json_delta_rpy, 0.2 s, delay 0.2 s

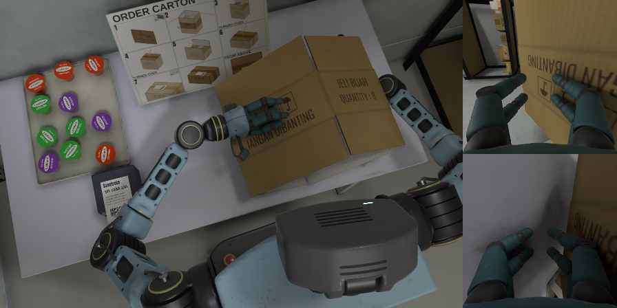R 403 -252 28, 2 77 -64, 2 64 77, 21, tips 19 -18 131, 19 19 132, -19 19 132, -19 -18 131. L 408 -97 252, -3 -99 -14, 0 14 -99, 38, tips 19 26 131, 19 -28 131, -19 -28 131, -19 27 131. Base. Camera 96 128 1250, 24 -8 -97, -33 -94 0

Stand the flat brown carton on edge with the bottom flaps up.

{"right": {"position": {"x": 0.0, "y": -11.8, "z": -0.4}, "index": {"index_x": 0.0, "index_y": -0.9, "index_z": -1.3}, "middle": {"middle_x": 0.0, "middle_y": -0.5, "middle_z": -1.1}}, "left": {"position": {"x": -0.8, "y": -12.5, "z": -11.4}, "rotation": {"roll": 0.5, "pitch": 0.0, "yaw": -0.3}, "grip": 0.37}}
